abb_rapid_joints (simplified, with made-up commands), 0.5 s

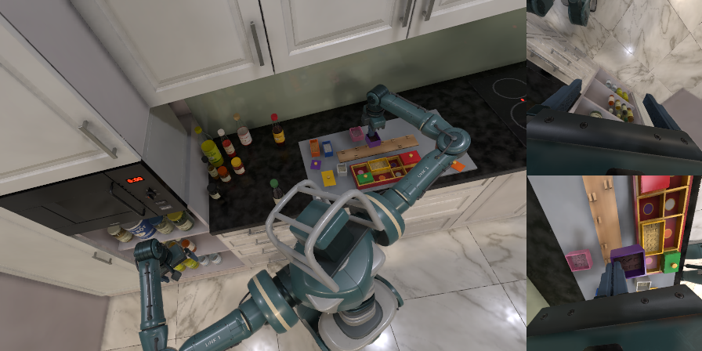R joints 7 112 -4 96 112 -92 -62, 355 -516 153, 0 1 -100, -91 41 0, 2. L joints 5 111 14 108 117 -101 23, 336 420 204, 0 0 -100, 0 100 0, 110. Torso joints 268. Base. Camera -152 150 1118, 55 -16 -82, -55 -81 -21
T_ROB_R: MoveAbsJ [7.5,112.0,-4.1,95.5,112.4,-91.6,-62.5], v10, fine, tool0;
T_ROB_R: g_MoveTo 1.5;
T_ROB_L: MoveAbsJ [5.2,111.0,14.3,108.2,116.6,-101.0,22.5], v10, fine, tool0;
T_ROB_L: g_MoveTo 110.0;
Set_torso [268.0];
Set_base [0.0,0.0,0.0];

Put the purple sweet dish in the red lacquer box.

T_ROB_R: MoveAbsJ [36.6,122.1,-44.5,106.6,114.2,-80.8,-70.7], v400, fine, tool0;
T_ROB_R: g_MoveTo 0.0;
T_ROB_L: MoveAbsJ [5.1,111.1,14.4,108.2,116.6,-100.9,22.6], v10, fine, tool0;
Set_base [-0.1,-0.1,0.0];
